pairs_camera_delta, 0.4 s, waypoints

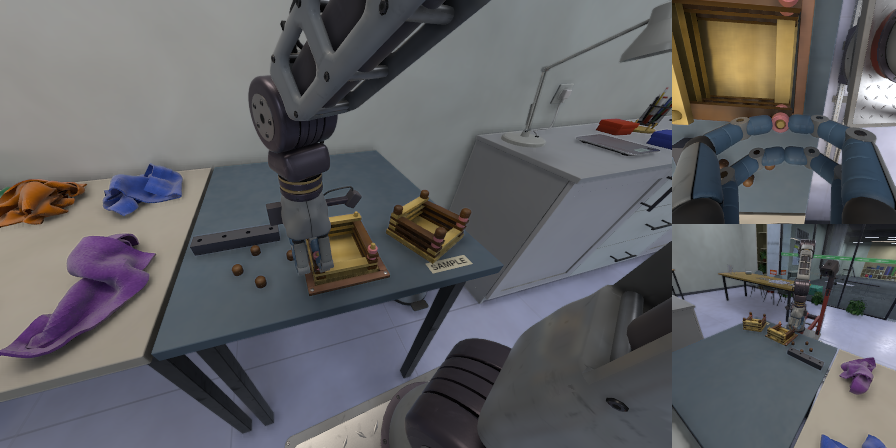R -49 69 412, 0 78 62, 32 59 -74, 14, tips 19 -18 131, 18 12 131, -18 6 128, -18 -7 128. Base. Head -20 39. Camera 375, 0 -78 -63

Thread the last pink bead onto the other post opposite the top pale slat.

position x=+0 y=+7 z=+5 grip=+2 thumb thumb_x=+0 thumb_y=-1 thumb_z=+0 index index_x=+0 index_y=+1 index_z=+0 middle middle_x=+0 middle_y=+1 middle_z=+0 ring ring_x=+0 ring_y=-1 ring_z=+0 | base forward=+0 left=+0 turn_left=+0.0
